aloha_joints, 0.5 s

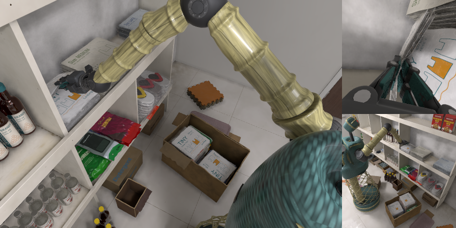R joints 127 -3 15 89 13 28 -111, 1021 -34 1096, 89 14 -42, -42 -7 -91, 6. Torso joints 708. Camera 273 350 1782, 31 -57 -76, -83 -55 8
[2.222, -0.045, 0.256, 1.559, 0.235, 0.481, -1.930, 0.05, 0.708]

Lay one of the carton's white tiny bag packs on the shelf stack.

[2.215, -0.042, 0.252, 1.659, 0.246, 0.493, -1.930, 0.06, 0.708]
